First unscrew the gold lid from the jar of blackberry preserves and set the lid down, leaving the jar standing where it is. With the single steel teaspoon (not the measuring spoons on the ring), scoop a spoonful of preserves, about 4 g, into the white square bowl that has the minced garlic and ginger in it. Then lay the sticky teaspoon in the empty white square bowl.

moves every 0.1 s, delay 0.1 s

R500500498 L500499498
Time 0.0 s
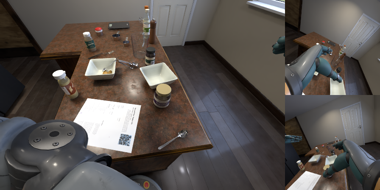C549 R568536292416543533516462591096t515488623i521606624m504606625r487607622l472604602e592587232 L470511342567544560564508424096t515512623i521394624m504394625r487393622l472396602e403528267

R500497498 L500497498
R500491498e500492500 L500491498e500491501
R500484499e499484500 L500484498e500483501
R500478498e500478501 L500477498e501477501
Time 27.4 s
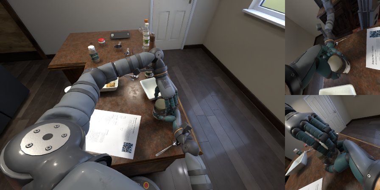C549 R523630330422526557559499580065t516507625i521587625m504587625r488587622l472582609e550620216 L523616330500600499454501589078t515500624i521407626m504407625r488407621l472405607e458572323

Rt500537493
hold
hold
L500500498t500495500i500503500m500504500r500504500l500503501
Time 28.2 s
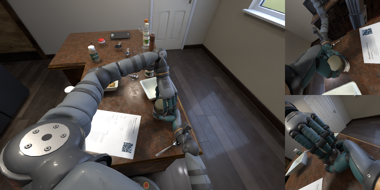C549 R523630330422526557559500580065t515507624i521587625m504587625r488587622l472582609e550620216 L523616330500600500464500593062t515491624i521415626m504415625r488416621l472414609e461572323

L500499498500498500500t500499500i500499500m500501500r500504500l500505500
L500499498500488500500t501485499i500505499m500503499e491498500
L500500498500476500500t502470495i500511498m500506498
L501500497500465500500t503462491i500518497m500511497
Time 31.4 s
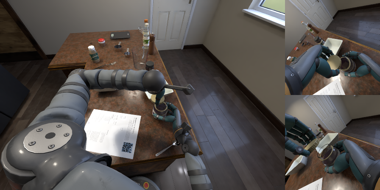C549 R523630330422526557559500580072t515503624i521590625m504590626r488590622l472585609e550620216 L516608333500600500472500404055t516488624i521419626m504418626r487425621l472423609e443571320

R502498497t500490500i500508501m500512500r500510500l500511496 L468500508500519501500t499481498
R508495493i500505501m500507500r500507500l500508497 L469500509500519500500
R515493488t500498500i500502500m500502500r500502500 L469501508500519500500
R521490483t500501500l500502499 L469502508500518500500
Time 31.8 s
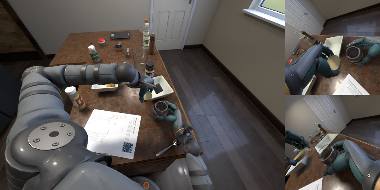C549 R525629329422526557559499580094t515492624i521600626m504602626r488601622l472598605e552620215 L502608337500600500446500416055t515489624i521419625m504418626r487425621l472423609e422561309

R525487479l500501499 L470505508500518500500
R527486478 L472512508500519499500
R528487479m500499499 L475520507501518499500
R531487479500499500500t500504501i500506499m500500499 L482530505501516500500
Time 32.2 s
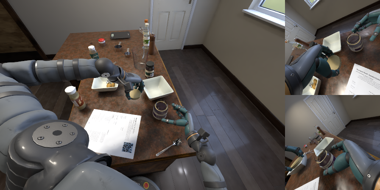C549 R535624322423526558560500580091t515493624i521597627m504602626r487602622l473598606e560619208 L489611341500600499424499434055t515489624i521419625m504418626r487425621l472423609e411550298

R536487478500498500500t500509502i500503499m500499500r500498500l499502499e536483482 L489539503501514500500
R541488478500496500500t500501500i500501499m500498500e542476482 L494542501501512500500
R545488478500495500500t500503501i500501500m500497501r500497500l499501499e540474484 L496539499501510500500
R547489478500495501500t500497499i500499499m500498500r500499500e527479486 L498532499500506500500
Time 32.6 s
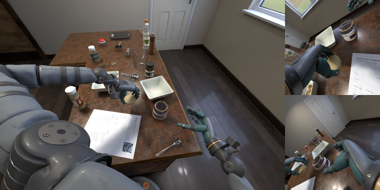C549 R551619313421527555557500582087t515498625i521599626m504600625r488600622l473597606e576611199 L483627343501600500412500452055t515489624i521419625m504418626r487425621l472423609e411552299

R547488479501495501500t500501500i500499500r500498500l499501500 L499524499500503501500
R546487479501495501500t500507501i500495501m500498500 L499516498
R544488479500495500500t500501499i500497500m500498500r500498500 L500510498t500486499i499507500m500505499r501500500
R538490482500496500500t500501500i500499500m500499500e506495501 L500505499t500496500i500502500m500502500r501500500
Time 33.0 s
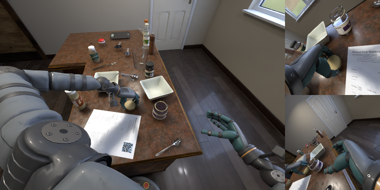C549 R571614304417526549551500586084t515498625i521598626m504598625r488598622l472597606e584604194 L482639343500600500410500457055t515489624i521419625m504418626r487425621l472423609e413556302

R529492486501497501500t500505500i500497500m500498500e499503506 Lt500501500i500499500m500499500r500499500l500499500
R514496492t500498500i500502500m500499500e496505507 Lt500501500i500499500m500499500r499499500l500498500
R504499497500499500500t500504500i500499500m500498500 L500497499
Rt500495499i500501499m500500499 L500489499t500501500i500499500m500499500r500498500l500498500
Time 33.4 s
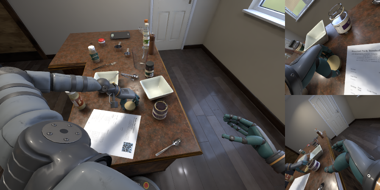C549 R584610299415525545547500588078t515502626i521595626m504596625r488597622l472597606e585604195 L482640343500600500410500457059t515491624i521418626m504417626r488424621l472422609e413557302

R499500499t500501500i500499500m500499500 L500479499500502500500t500504500i500496500m500495500r500495500l500496500
Rt500496499i500501499m500501500 L500465499500508500500t500510500i500490500m500490500r500485500l501489500
L500455498500513500500t500508500i500490500r500484500l501488499
L500458498500513499500
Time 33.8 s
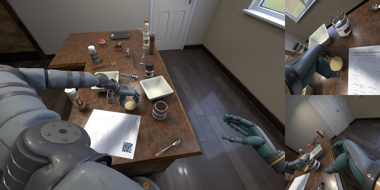C549 R584611298414526545546500589080t515500625i521595626m504595625r488597622l472597606e585604195 L482631343500600500408500462068t515495625i521413626m504412626r487418622l472416610e412554300

L500468498500511500500t500501500l500494498
L500483499500506500500
hold
hold
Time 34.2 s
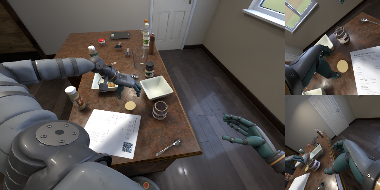C549 R584611299414526545546500589083t515498624i521596625m504596625r488597622l472597606e585604195 L482617343500600500403500477079t515500625i521406626m504407626r487407621l472406607e410551298

hold
hold
Lt500501500i499498500m500507499r500502500
Lt500505500i497494500m500528489r500521496l501509503
Lt500509499i495490499m501541471r501542481l504536499
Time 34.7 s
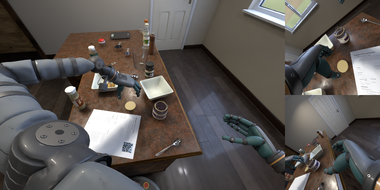C549 R584611299414526545547500589083t515498624i521596625m504596625r488597622l472597606e585604195 L482618343500600500403500477078t515501625i521405626m504412625r487408621l472406607e410551298

Lt500510499i495491498m502539458r502547457l507555477
Lm503521465r502531454l505542455
Lt500503499m501506482l502518458
Lm500501491r501502488l499499477
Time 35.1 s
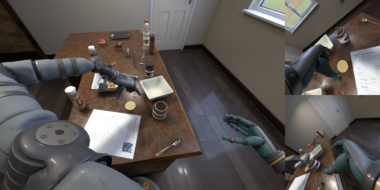C549 R584611299414526545547500589083t515498624i521596625m504596625r488597622l472597606e585604195 L482618343500600500403500477072t515512623i515394624m506456581r489460576l479463576e410551298

Lm500501494l500499494
L500498498500501500500m500501496r501500498l501500498
L500496498502505499500r500499497l501500497
L501494498503510498500t500497501i500503501r500499497
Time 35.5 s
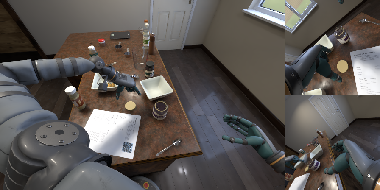C549 R584611299415526545547500589083t515498624i521596625m504596625r488597622l472597606e585604195 L482617343501600500402501478072t515512623i515394624m506457574r490461569l479461563e410551298

L503494493504514498500r500500498l500500498
L508494486504516498500t500494501r500500499l500500499
L514495478505517497500t500496501i500503501
L519497472505518497500t500493502i500507502m500500499r500500499l500500499
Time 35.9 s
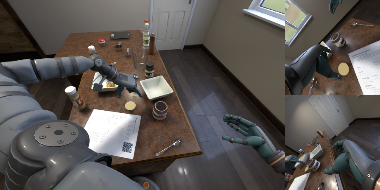C549 R584611298415526545547500589083t515498624i521596625m504596625r488597622l472597606e585604195 L485615339504600506400505500065t515507624i515397625m506457574r490460566l479461560e410551298

L522498467505518497500t500497500i500504500m501500500r500499500
L525499465505517497500t500496500i500507500m501500500
L525500464504517497500t500499499i500502499m500500501
L525500464504517497500t500496500i500504500m499500500
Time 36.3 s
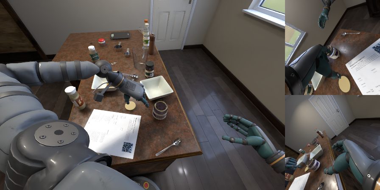C549 R584611299414526545546500589083t515498624i521596625m504596625r488597622l472597606e585604195 L495614326511599512404508527056t515502625i515405626m507457574r490459566l479461559e411552299

L525500464505518497500t500497500i500505499
L525500465505518497500t500495499i500505498r500501500
L525500465504517497500t500493494i500505494
L525499465504517497500t500490487i500505492
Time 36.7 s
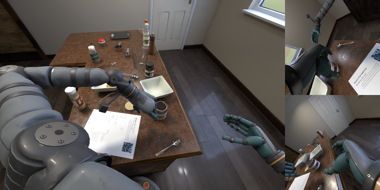C549 R584611299414526545547500589083t515498624i521596625m504596625r488597622l472597606e585604195 L507614311519597515415509552048t515497624i515411624m506457574r490460566l479461559e415557304

L524499464505518497500t500494492i500504493
L524501464505518497500t500496492i500504492
L524504465504517497500t501495492i500504492e530521518
L523508468504517497500t501494492i501504492
